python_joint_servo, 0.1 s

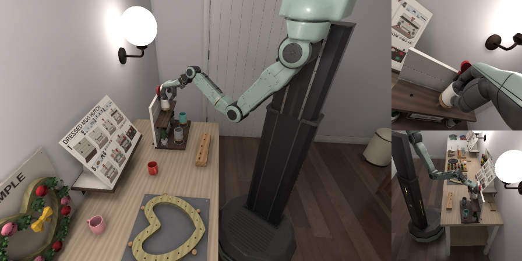R joints 92 27 92 16 -72 -18, 131 -691 281, 8 -20 -98, 29 -93 21, 3, tips 19 45 148, 30 68 150, 8 67 150, -13 51 68. Torso joints 758. Base. Camera 913 240 896, -61 -54 -58, -66 75 -1
arm.servo_j([1.610, 0.474, 1.599, 0.283, -1.256, -0.314])
arm.gripper.move(0.003)
arm.move_thumb(0.019, 0.045, 0.148)
arm.move_index(0.030, 0.068, 0.150)
arm.move_middle(0.008, 0.067, 0.150)
arm.move_ring(-0.013, 0.051, 0.068)
torso.move(0.758)
base.move(0.000, 0.000, 0.000)

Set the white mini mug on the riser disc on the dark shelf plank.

arm.servo_j([1.609, 0.472, 1.602, 0.283, -1.255, -0.313])
arm.gripper.move(0.000)
arm.move_thumb(0.019, 0.050, 0.147)
arm.move_index(0.030, 0.065, 0.149)
arm.move_middle(0.008, 0.064, 0.149)
arm.move_ring(-0.013, 0.052, 0.068)
